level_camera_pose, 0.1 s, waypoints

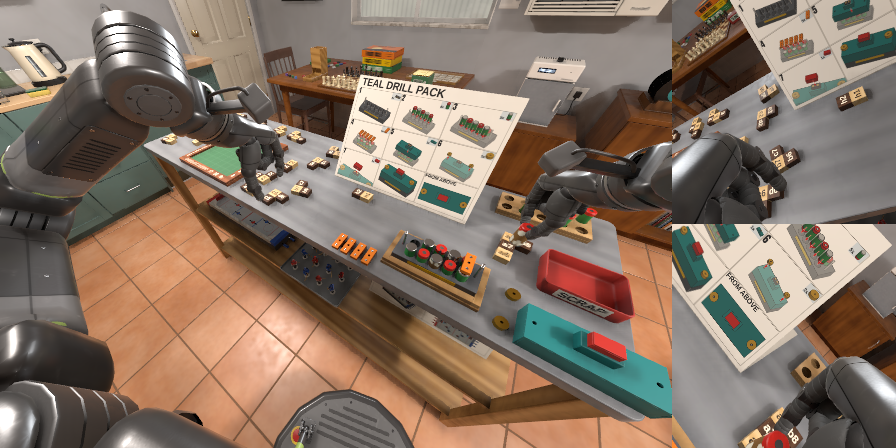R 324 298 263, -1 100 0, 26 0 97, 8, tips 15 30 124, 15 62 125, 7 45 62, -10 42 56, -22 42 51. L -134 246 345, 1 100 0, -31 0 -95, 39, tips 15 -9 124, 15 -84 125, 6 -43 74, -10 -40 66, -21 -39 60. Base. Head 18 40. Camera 416, -3 73 68, 100 4 0
R581574316499600500526500597008t500500500i500500500m500500500r500500500l500500500 L467562336501600500469500405039t500500500i500500500m500500500r500500500l500500500 B500500500 E500500

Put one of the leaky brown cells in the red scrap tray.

R601579309500600500543500590000t501515495i502485495l501499501 L466562336501600500468500405038t501499500l500499499 B500499500 E498500
